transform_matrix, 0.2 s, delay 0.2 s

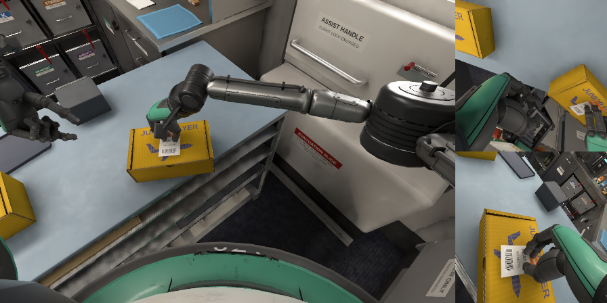R 416 183 90, 0 -1 -100, 37 93 -1, 12, tips 14 34 124, 24 61 125, 7 62 126, -10 40 66, -22 39 60. L 353 363 190, -11 -90 -41, 39 -42 82, 16, tips 14 -25 124, 15 -69 125, 7 -43 74, -10 -40 66, -21 -39 60. Base. Head 4 56. Camera 82 5 558, 54 4 -84, 7 -100 0
right matrix: -0.929 0.370 0.001 0.416 0.370 0.929 -0.014 0.183 -0.006 -0.013 -1.000 0.090; gripper: 0.012; thumb: 0.014 0.034 0.124; index: 0.024 0.061 0.125; middle: 0.007 0.062 0.126; ring: -0.010 0.040 0.066; little: -0.022 0.039 0.060
left matrix: 0.914 0.390 -0.113 0.353 0.068 -0.422 -0.904 0.363 -0.400 0.818 -0.413 0.190; gripper: 0.016; thumb: 0.014 -0.025 0.124; index: 0.015 -0.069 0.125; middle: 0.007 -0.043 0.074; ring: -0.010 -0.040 0.066; little: -0.021 -0.039 0.060
base: 0.000 0.000 0.000
head: 0.067 0.977

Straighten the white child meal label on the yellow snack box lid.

right matrix: -0.930 0.368 -0.005 0.414 0.368 0.930 -0.025 0.180 -0.004 -0.025 -1.000 0.084; thumb: 0.016 0.033 0.125; index: 0.023 0.058 0.125; middle: 0.007 0.061 0.126; little: -0.021 0.039 0.060
left matrix: 0.914 0.390 -0.114 0.354 0.068 -0.422 -0.904 0.363 -0.401 0.818 -0.413 0.190; thumb: 0.015 -0.025 0.124; ring: -0.010 -0.040 0.065
